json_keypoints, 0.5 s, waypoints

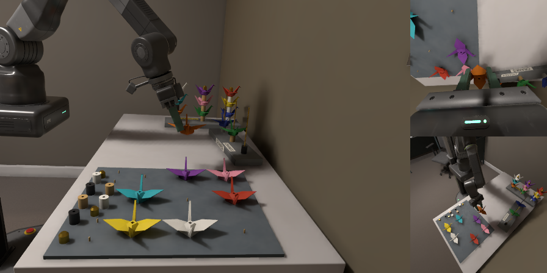R 599 -210 151, 39 3 -92, -7 100 0, 36. Base. Camera 598 -1026 381, 9 95 -31, 99 -7 7
{"arm": {"points": [551.8, -213.0, 261.2, 600.5, -237.3, 150.8, 596.5, -181.9, 150.8]}, "base": [0.0, 0.0, 0.000]}

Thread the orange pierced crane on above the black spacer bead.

{"arm": {"points": [711.8, -125.9, 344.6, 762.5, -147.0, 234.4, 754.5, -92.2, 234.1]}, "base": [-0.1, -0.1, 0.000]}
